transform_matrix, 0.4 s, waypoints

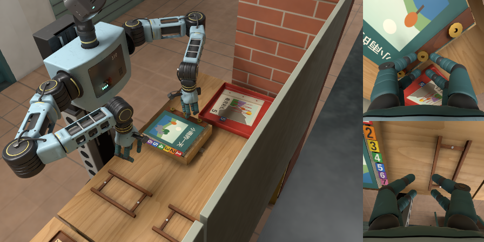R 341 -199 151, 0 0 -100, 8 -100 0, 31, tips 19 -24 131, 19 23 131, -19 24 131, -19 -23 131. L 398 140 97, -1 0 -100, -72 70 0, 23, tips 19 19 131, 19 -20 131, -19 -13 129, -19 12 129. Base. Camera 901 -709 1048, -38 59 -71, 86 50 -5
right matrix: 0.997 0.076 0.000 0.341 0.076 -0.997 0.000 -0.199 0.000 0.000 -1.000 0.151; gripper: 0.031; thumb: 0.019 -0.024 0.131; index: 0.019 0.023 0.131; middle: -0.019 0.024 0.131; ring: -0.019 -0.023 0.131
left matrix: -0.696 -0.718 -0.008 0.398 -0.718 0.696 -0.002 0.140 0.007 0.005 -1.000 0.097; gripper: 0.023; thumb: 0.019 0.019 0.131; index: 0.019 -0.020 0.131; middle: -0.019 -0.013 0.129; ring: -0.019 0.012 0.129
base: 0.000 0.000 0.000

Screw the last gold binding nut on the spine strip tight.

right matrix: 0.997 0.076 0.000 0.341 0.076 -0.997 -0.001 -0.199 0.000 0.001 -1.000 0.151; middle: -0.019 0.023 0.131
left matrix: 0.226 -0.974 -0.004 0.381 -0.974 -0.226 -0.007 0.144 0.006 0.006 -1.000 0.097; gripper: 0.034; thumb: 0.019 0.024 0.131; index: 0.019 -0.025 0.131; middle: -0.019 -0.024 0.131; ring: -0.019 0.025 0.131
